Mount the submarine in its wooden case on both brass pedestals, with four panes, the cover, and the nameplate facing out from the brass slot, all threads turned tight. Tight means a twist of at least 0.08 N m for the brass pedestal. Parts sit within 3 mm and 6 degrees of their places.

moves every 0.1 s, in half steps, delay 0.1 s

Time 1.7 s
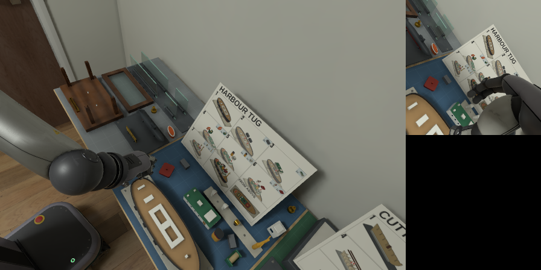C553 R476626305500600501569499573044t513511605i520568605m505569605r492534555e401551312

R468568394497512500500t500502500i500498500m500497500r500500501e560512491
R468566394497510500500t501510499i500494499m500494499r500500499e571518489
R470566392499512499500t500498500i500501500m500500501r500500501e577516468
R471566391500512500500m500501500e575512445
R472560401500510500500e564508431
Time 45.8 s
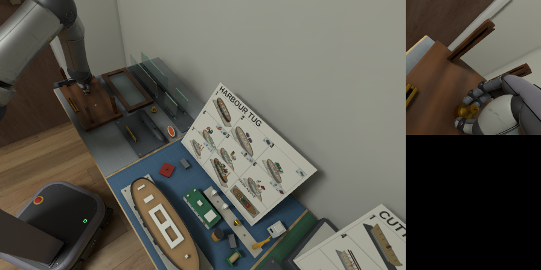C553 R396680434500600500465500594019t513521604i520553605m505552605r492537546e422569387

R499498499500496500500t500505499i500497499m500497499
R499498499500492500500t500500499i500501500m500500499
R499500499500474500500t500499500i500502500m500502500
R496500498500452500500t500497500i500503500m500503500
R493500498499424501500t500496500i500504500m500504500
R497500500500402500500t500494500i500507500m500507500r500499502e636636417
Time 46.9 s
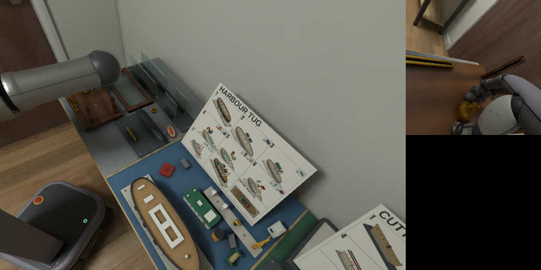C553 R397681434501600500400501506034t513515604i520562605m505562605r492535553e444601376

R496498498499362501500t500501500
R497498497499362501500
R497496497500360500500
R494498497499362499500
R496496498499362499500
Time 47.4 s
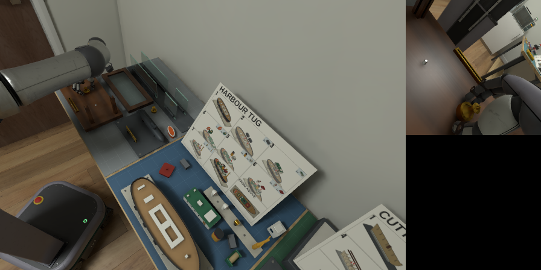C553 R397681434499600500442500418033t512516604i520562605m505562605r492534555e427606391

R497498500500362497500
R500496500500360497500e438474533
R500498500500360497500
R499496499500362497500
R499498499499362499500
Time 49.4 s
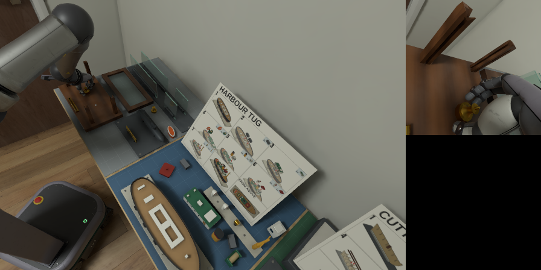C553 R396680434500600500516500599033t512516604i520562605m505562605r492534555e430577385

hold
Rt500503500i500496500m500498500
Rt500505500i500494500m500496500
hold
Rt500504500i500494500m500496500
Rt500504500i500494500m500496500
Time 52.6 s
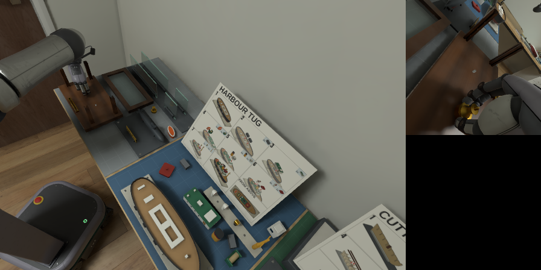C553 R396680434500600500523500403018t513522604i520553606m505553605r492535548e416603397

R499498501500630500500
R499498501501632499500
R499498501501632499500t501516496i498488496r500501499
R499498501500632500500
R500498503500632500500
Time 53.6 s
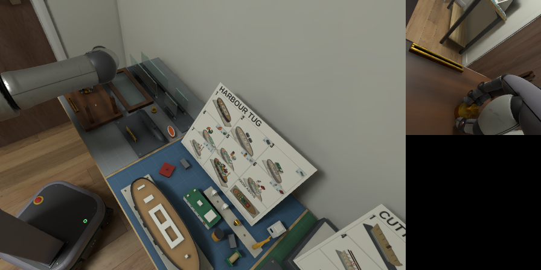C553 R396681434501600499401501513018t512522604i520553606m505553605r492536547e445598375

R494500500501626501500
R493500498501622501500m500494498e402344565
R499498499501608501500
R506498500501592499500t506519495i499492497m500496499
R511498501502562496500
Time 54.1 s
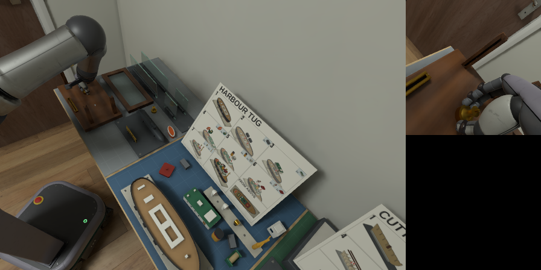C553 R395681434499600499446500584018t509520604i520550605m505552605r492536547e428572384

hold
R506498500500512497500
Rt502517495i497488496
hold
hold
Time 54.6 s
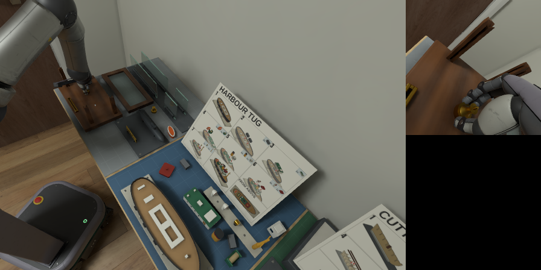C553 R396680434500600499466500594018t514522605i520553606m505553605r492536547e421569387

R500500500500492500500t500511497i499491497m500496499
R500500500500484500500t500503500i500498500m500499500
R499500499500462500500t500499500i500501500m500501500
R494500497500440500500t500498500i500502500m500503500
R493500498500412500500t500497500i500503500m500504500
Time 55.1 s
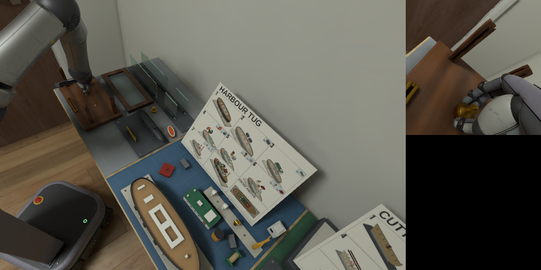C553 R396680434500600499454500589021t514520605i520554606m505554606r492536547e429573384

R497500500501394499500t500496500i500507500m500506500r500500501e627648420
R510498502503380497500t499494499i500508499m500507499r500499504
R511496501501370499500m500505500r500497505
R504496499500366503500t499499500i500502500r500498506
R497498497500364503500t499502500
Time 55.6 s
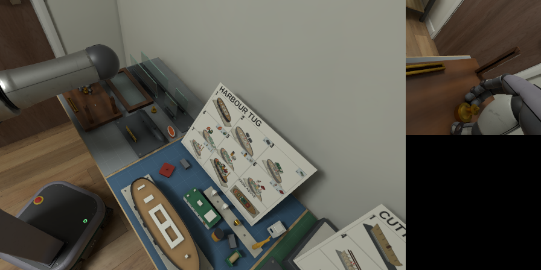C553 R396681435502600500404502528036t513513604i520563605m505562605r492534551e445600375

R496498496500362503500t499503500r500500503
R496498496499362501500
R497498497499362501500
R496498498499362499500t500501500r500500501
R496498498499362499500
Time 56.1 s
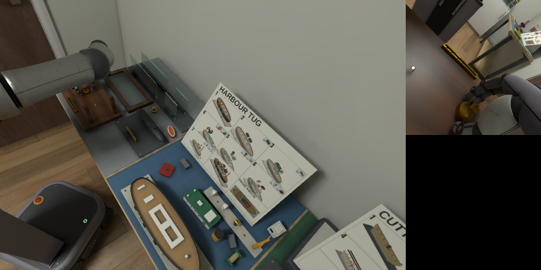C553 R396681434499600500425500434034t512516604i520562606m505562606r492534555e429606390

R497496500500362497500
R499496499500362497500
R500496500500362497500e442470528
R499498499500362497500
R500498500500362497500
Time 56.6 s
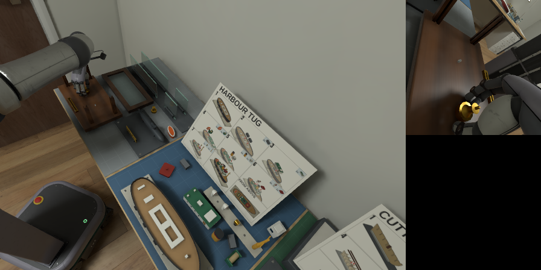C553 R396681434499600500516500401033t512516604i520562606m505562606r492534556e415603398

R499498499499364499500
R500498500500364500500
R499498499500364500500
R499498499500364500500
R499498499500364500500
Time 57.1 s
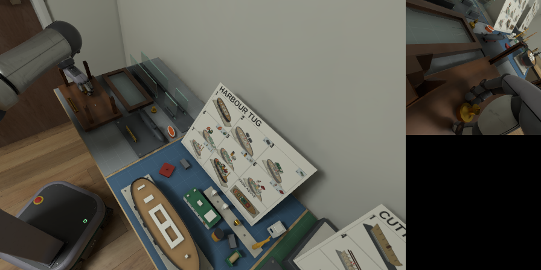C553 R396681434500600500592500461033t512516604i520562606m505562606r492534556e415593398

R499498499500364500500
R499498499500364500500
R499498499500366500500
R496498498500380500500e541462468
R496498498500400500500
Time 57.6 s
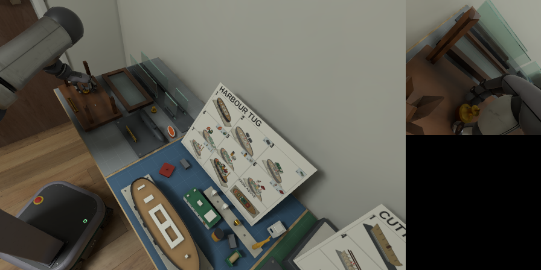C553 R396681435500600500583500556033t512516604i520562606m505562606r492534556e422582393

R496498498500434500500
hold
hold
hold
hold
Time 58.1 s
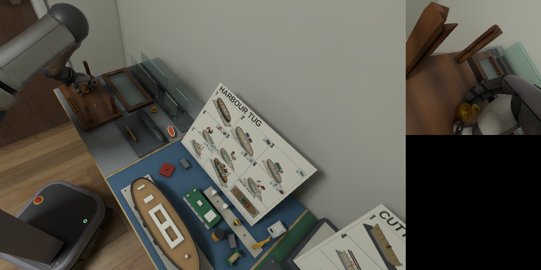C553 R396681434500600500556500583033t512516604i520562606m505562606r492534556e425580390

Rt500504500i500493499m500494499
hold
Rt500504500i500494500m500495500
Rt500504500i500496500m500496500
Rt500504500i500495500m500496500
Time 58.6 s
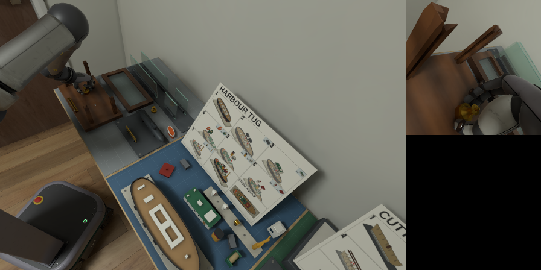C553 R396680434500600500557500582022t512520604i520555605m505556605r492534556e425580390

Rt500499500i500495500m500495500
Rt500503499i499498499m500499499
Rt501513497i499495498m500495498r500500498
Rt502523493i498491497m500492496
Rt502524492i498489497m500490496r500500497
R500498500500506500500t502524492i498488496m499489495
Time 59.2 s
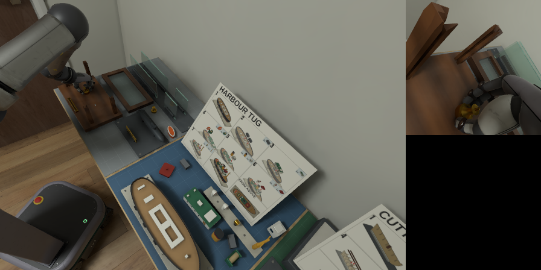C553 R396681434500600500557500582018t513523604i520553605m505554605r492534553e425580390

R500498500500524500500r500500498
R500498500500552500500r500500498
R500500500500588500500m500489496r500500498
R500500500500614497500e463542531
R500500500500630497500r500500498
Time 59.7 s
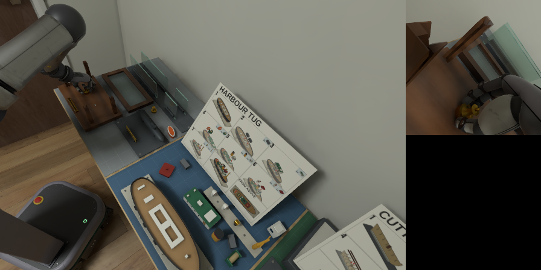C553 R396681434500600500586500551018t512522604i520552605m505553605r492534550e421583393

R499500499499634499500
R499500499500636500500
R499500499500636500500t504524491r500501498
R497500497500636500500
R497500497500634500500
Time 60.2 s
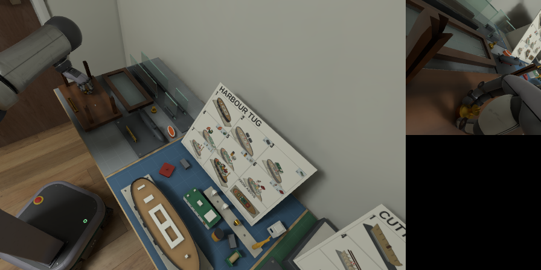C553 R396681434500600500590500456017t511523604i520552605m505554605r492535548e414595398

R497500497500634500500
R496500498500634500500i498488496r500501499
R496500498500634500500
R497500500500634500500
R497500500500634500500
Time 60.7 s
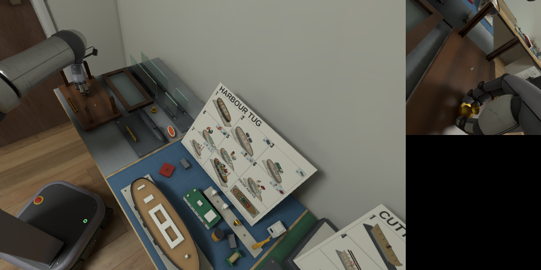C553 R396681434500600500512500401017t513523604i521553606m505554605r492536547e416604397

R497500500500634500500
R497500500500636500500
R497500500500636500500
R497500500500636500500
R497500500500634500500
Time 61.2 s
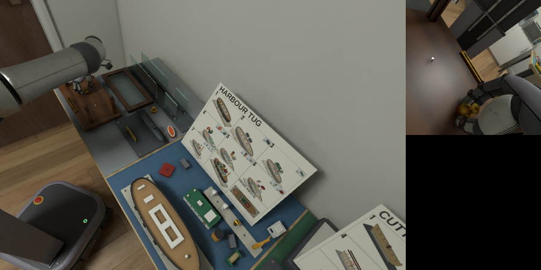C553 R396681434500600500423500436017t513523604i521553606m505554605r492536546e431605388

R499500501500634500500
R499500501500636500500
R499500501500636500500
R499498501500630500500
R497500503500616500500
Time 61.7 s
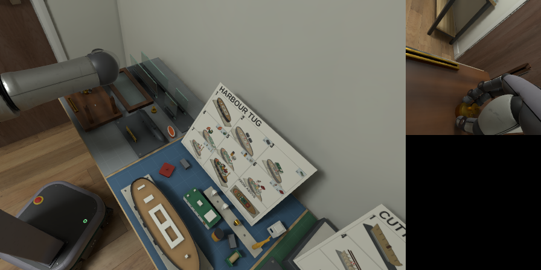C553 R396681434501600499404501529017t513523604i521553606m505554605r492536546e445598374

R496500501501598501500
R496500501501582501500
R497498503501570501500
R500498503500558500500
R501498504500544497500
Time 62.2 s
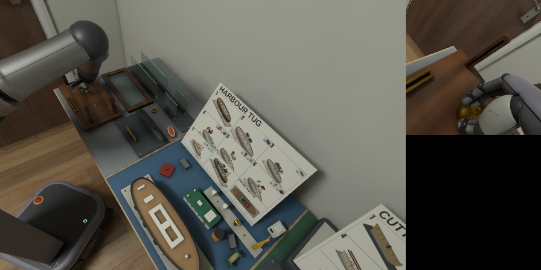C553 R395681434499600500438500578017t508523604i521551605m505554605r492536546e436578380

R503498503500526497500t509524492m500488495
hold
hold
hold
Rt510524492
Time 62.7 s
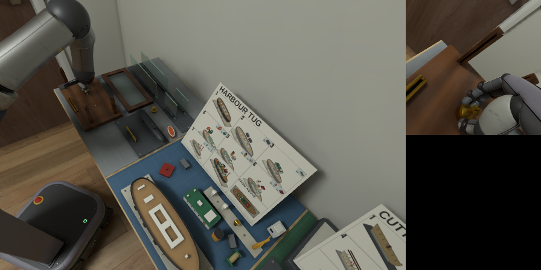C553 R396681434500600500447500585017t509523604i521551605m506554605r492536546e430573384

hold
R499500501500506500500
R499500501500514500500
R499498501500522500500
R499498501500524497500t510524491i497488495m499488494
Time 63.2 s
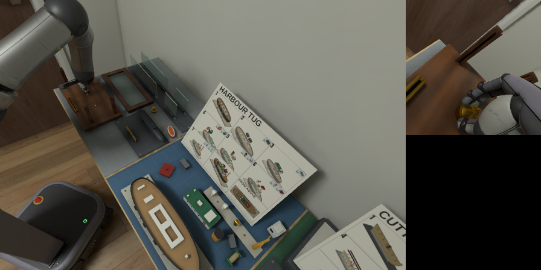C553 R396681434499600500452500588017t510523604i521551605m506554605r492536546e427571385

R500500500500520497500
hold
hold
Rt512524491
hold
hold
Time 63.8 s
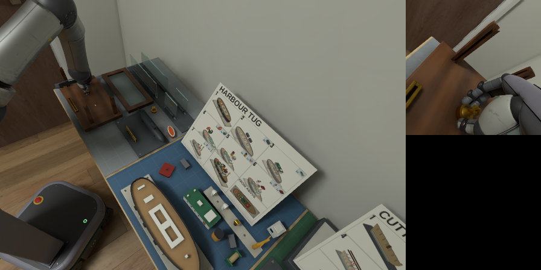C553 R396681434500600500460500592019t510522604i521552605m505555605r492536546e422569387

Rt508515496i498493498m499492497
Rt501503500i500499500m500499500
Rt500499500i500501500m500501500
Rt500498500i500502500m500502500
Rt501497500i500503500m500503500
Rt501495500i500507500m500506500r500499501
Rt502492500i499513500m500509500r500499504
Rt502494500i499510500r500499504
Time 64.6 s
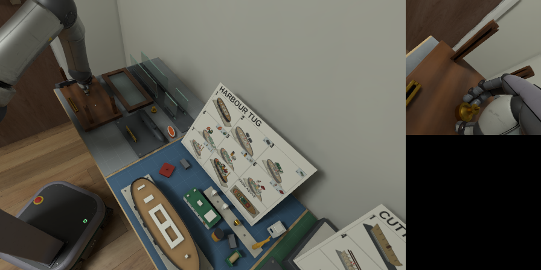C553 R396681434501600500460500592032t510516604i521561606m505562605r492535548e422569388

R497498500i499505500r500499505
Rt501499500r500499505
Rt501500500
Rr500500503
R499490499500498500500
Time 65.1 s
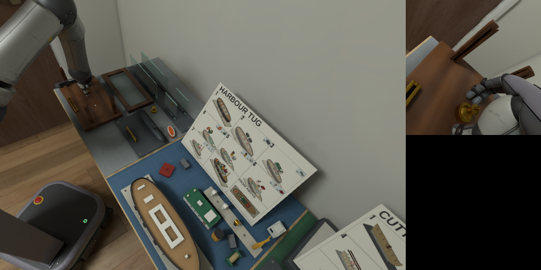C553 R396681434501600500460500592040t512513604i520566606m505566605r492534555e421569388

R496472498500496500500
R496450498500484500500
R493434498500454503500
R493428498499426501500
R503424500500408500500e648594398
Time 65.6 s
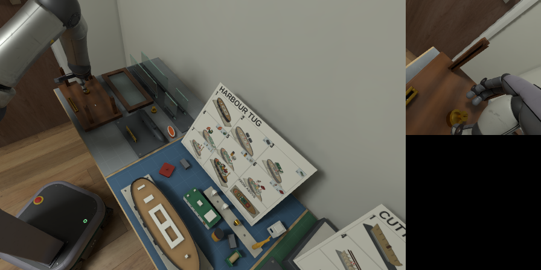C553 R394671434499600499441500581040t512513604i520566606m505566605r492534556e433569378

R513422502501404499500
R513422502503402500500
R510426499501400501500
R516436496501400501500
R530450491499400501500
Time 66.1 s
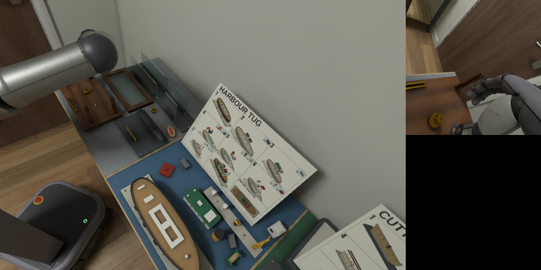C553 R397656434501600500403501522040t512513604i520566606m505566605r492534556e447585369

R549466488499400501500
R566480486499400501500
R577490484500400500500
R583498484499400499500
R586500484499400499500
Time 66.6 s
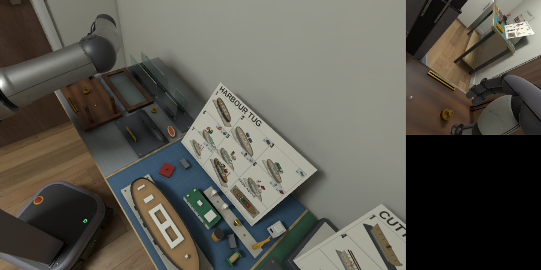C553 R411651431499600501412500452040t512513604i520566606m505566605r492534556e443589376

R587500483499400499500
R587498483499400499500
R586500481500400497500
R586500481499400496500e484480512
R586500481499400496500e485464508
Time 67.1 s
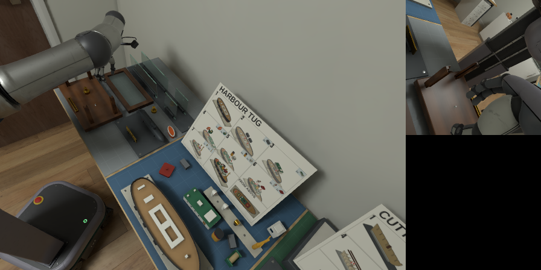C553 R429652428499600501467500406040t512513604i520566606m505566605r492534556e439589380

R587498483499400496500e493458495
R589498481500398497500
R589498481500398497500
R589498481500400497500
R590498483500400497500
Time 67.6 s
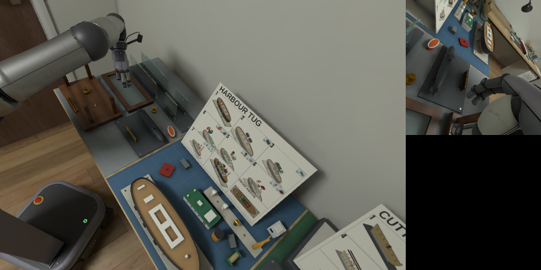C553 R449652424500600500539500408040t512513604i520566606m505566605r492534556e441582376

R587498483501400499500
R583500484500400500500
R577510484500404500500
R566526486499416499500
R554550488500436497500
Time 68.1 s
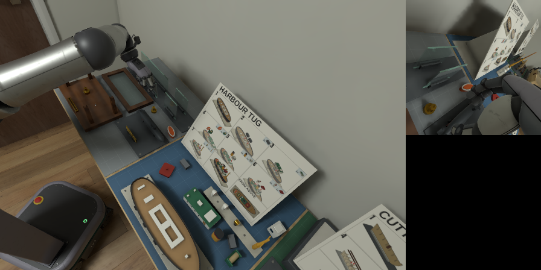C553 R466653421499600500589501455040t512513604i520566606m505566605r492534556e449579362

R534576493501462499500
R517592495
R504590499500494500500
R499570499
R499542499
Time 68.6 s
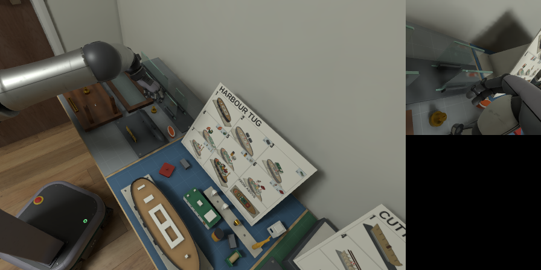C553 R471671420500600500596500471040t512513604i520566606m505566605r492534556e451585363

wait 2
R497498500
hold
R497498500t500502500i499498500m500499500
R497512503t501505500i499497500m500498500r500500499
R498530504t500501500i500499500m500499500r499500500
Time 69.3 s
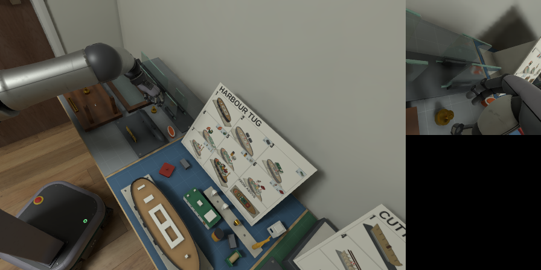C553 R471673420500600500596500471037t513515604i520564606m505565605r492534555e450587364

R497550506r499500500
R497560503r500500501
R496556501r501500500
R499544499
R499526501
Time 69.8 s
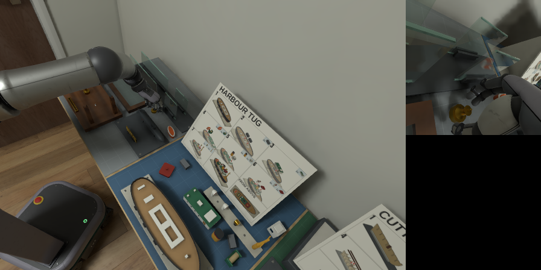C553 R471685421500600500596500471037t512514604i520564606m505564605r492534556e449593369

R499512499
hold
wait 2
Rt500502500i500497500m500497500
Rt500505500i500494500m500495500
Ri500494500m500495500
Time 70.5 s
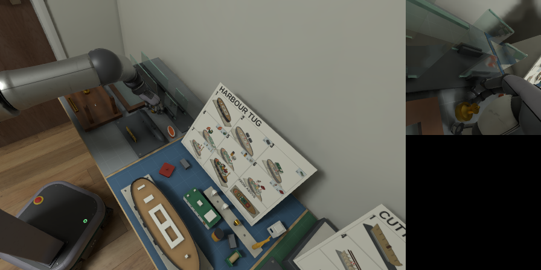C553 R471686421500600500596500471035t512515604i520563606m505563605r492534555e448594369

Rt500504500i500494500m500495500
Rt500504500i500494500m500495500
Rt500504500i500494500m500495500
Rt500504500i500493500m500495500
Rt500499500i500499500m500494500
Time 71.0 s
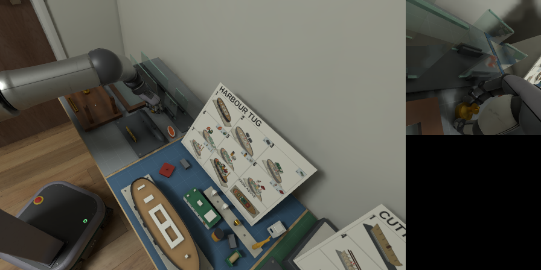C553 R471686421500600500596500471022t512520605i520554606m505555606r492534555e448594369

Rt501505499i499496499m500498499
Rt501512497i499494498m500497498r500500498
R497496500t502518495i499492497m500496497
R497478500m500495497r500500497
R499452501i498491497m500493497
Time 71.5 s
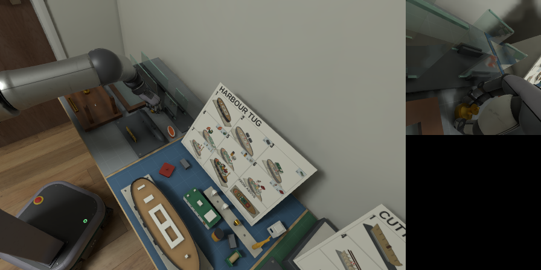C553 R471686421500600500596500471019t512522604i521553606m505554605r492534554e448593369

R499414499r500500498
R499382499t502515496r500500498
R496362498
R493358498r500500498e509442451
R465374497500488500500
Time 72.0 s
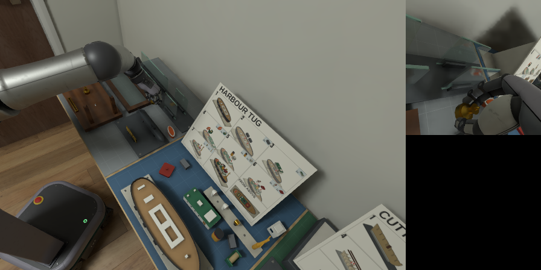C553 R471666421500600500596500471019t512522604i520553606m506554605r492534551e451582361

R431396495500472500500r500500498
R396432492499456499500
R372464490499448499500
R359486491500442500500r499501499
R355496489499440501500
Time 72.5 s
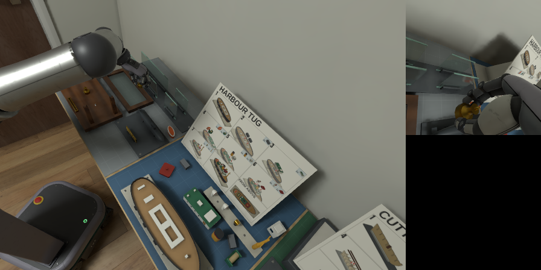C553 R454649420501600500600499496019t512522604i520553606m506554605r492534548e450573355

R355498489499440501500e490482512
R355500489499440501500e485486525
R355504489500438500500r500501499
R359512491500434500500
R387526492499422501500
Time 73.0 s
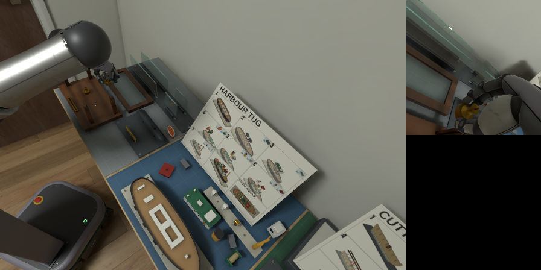C553 R423649418501600500592499540019t512522604i520553606m506554605r491535547e446570360

R424540494499408501500
R461552495499396501500
R482560498500390503500e542542443
R493566498501388501500
R497570500501388501500
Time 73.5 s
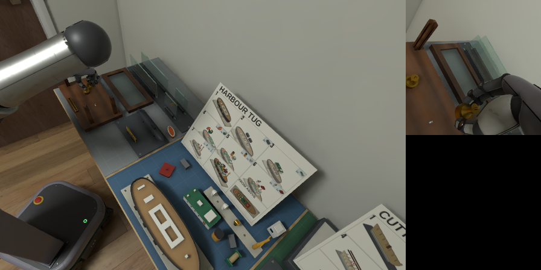C553 R410659417500600500544500590019t512522604i520553606m506554605r491536547e451575355

R500570500501404499500
R500566500500428500500
R501564499500456500500
R501558499
R501542499
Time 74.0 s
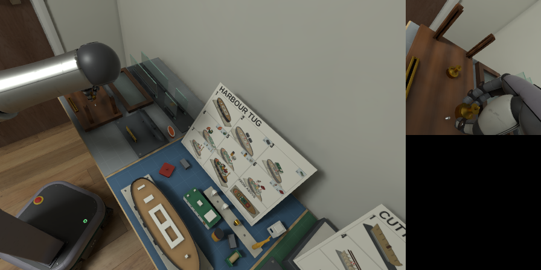C553 R410673417500600500488500599019t512522604i520553606m506554605r491536547e453581354

R500522500
hold
hold
hold
R497500500
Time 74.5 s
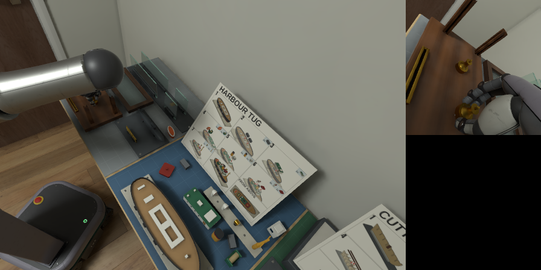C553 R410677417500600500487500599019t512522604i520553606m506554605r491536547e454584354

R497504500
R497508500
R499510501
R499510501
R499508501
R497508500
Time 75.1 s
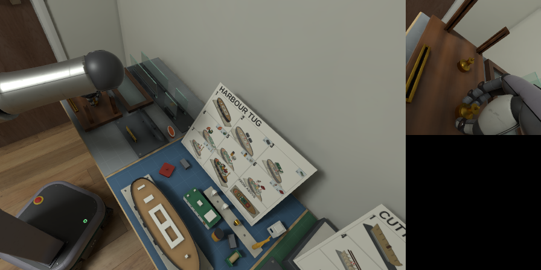C553 R410679417500600500487500599019t512522604i520553606m506554605r491536547e454585355

R497506500
R497506500e504512496
hold
R497498500
R499498501
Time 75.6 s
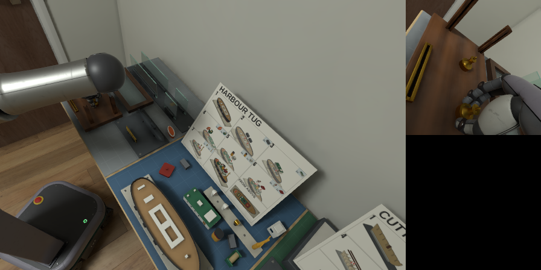C553 R410680417500600500487500599019t512522604i520552606m506554605r491536547e454587355

hold
hold
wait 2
Rt503514497i499493498m499495499e497494506
Re489480518
Re479462533
